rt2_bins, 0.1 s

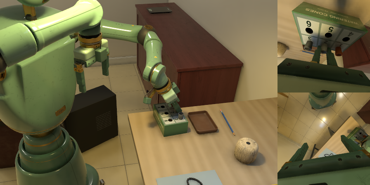R 407 -60 303, 0 0 -100, 0 100 0, 110. L 593 224 78, 36 36 -86, -69 73 1, 19. Camera 888 -639 731, -41 74 -54, 88 48 0

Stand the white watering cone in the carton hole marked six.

0 128 128 128 128 128 128 0 128 128 135 128 128 128 255
